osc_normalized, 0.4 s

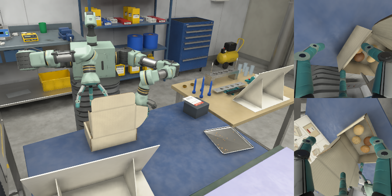R 541 -56 211, 49 0 -87, -45 86 -25, 142, tips 0 -82 146, 71 40 146, -71 41 147. L 521 163 84, 2 -26 -97, 92 -37 12, 104, tips 0 60 147, 52 -30 147, -52 -31 147. Base. Camera 1521 -115 764, -83 28 -47, 30 95 4

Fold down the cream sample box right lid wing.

[0.029, -0.234, -0.132, -0.023, 0.042, 0.691, -1.00, 0.000, 0.000, 0.000, 0.000, 0.000, 0.000, 0.000, 0.000, 0.000, 0.001, -0.005, 0.045, 0.000, 0.000, 0.000, -0.44, 0.000, 0.000, 0.000, 0.000, 0.000, 0.000, 0.000, 0.000, 0.000, 0.000, 0.000, 0.000]
